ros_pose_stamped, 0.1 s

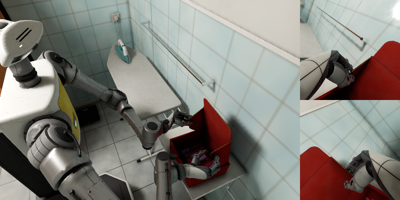R 635 -311 223, 87 48 -14, 48 -88 0, 32, tips 15 27 134, 24 75 136, 7 75 135, -12 75 131. L 659 -115 223, 83 -43 -34, -46 -89 0, 2, tips 17 -43 133, 25 -63 135, 6 -61 135, -11 -57 131. Base. Camera 262 -620 999, 24 67 -70, 92 -39 -6
right_pose: {position: {x: 0.6348, y: -0.3112, z: 0.2234}, orientation: {x: -0.731, y: -0.187, z: -0.636, w: 0.162}}
right_gripper: {position: 0.0318}
right_thumb: {thumb_x: 0.0146, thumb_y: 0.0266, thumb_z: 0.1340}
right_index: {index_x: 0.0243, index_y: 0.0748, index_z: 0.1356}
right_middle: {middle_x: 0.0065, middle_y: 0.0745, middle_z: 0.1354}
right_ring: {ring_x: -0.0119, ring_y: 0.0746, ring_z: 0.1315}
left_pose: {position: {x: 0.6587, y: -0.1145, z: 0.2233}, orientation: {x: 0.796, y: -0.196, z: 0.557, w: 0.136}}
left_gripper: {position: 0.0024}
left_thumb: {thumb_x: 0.0175, thumb_y: -0.0434, thumb_z: 0.1327}
left_index: {index_x: 0.0249, index_y: -0.0629, index_z: 0.1351}
left_middle: {middle_x: 0.0063, middle_y: -0.0611, middle_z: 0.1346}
left_ring: {ring_x: -0.0110, ring_y: -0.0574, ring_z: 0.1314}
base: {forward: 0.0000, left: 0.0000, turn_left: 0.000}

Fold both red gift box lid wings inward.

right_pose: {position: {x: 0.6278, y: -0.3105, z: 0.2150}, orientation: {x: -0.731, y: -0.187, z: -0.636, w: 0.162}}
right_gripper: {position: 0.0314}
right_thumb: {thumb_x: 0.0143, thumb_y: 0.0274, thumb_z: 0.1341}
right_index: {index_x: 0.0253, index_y: 0.0737, index_z: 0.1355}
right_middle: {middle_x: 0.0065, middle_y: 0.0744, middle_z: 0.1353}
right_ring: {ring_x: -0.0118, ring_y: 0.0747, ring_z: 0.1315}
left_pose: {position: {x: 0.6514, y: -0.1149, z: 0.2148}, orientation: {x: 0.797, y: -0.197, z: 0.555, w: 0.137}}
left_gripper: {position: 0.0000}
left_thumb: {thumb_x: 0.0175, thumb_y: -0.0494, thumb_z: 0.1308}
left_index: {index_x: 0.0239, index_y: -0.0573, index_z: 0.1333}
left_middle: {middle_x: 0.0063, middle_y: -0.0595, middle_z: 0.1339}
base: {forward: 0.0000, left: -0.0001, turn_left: 0.000}
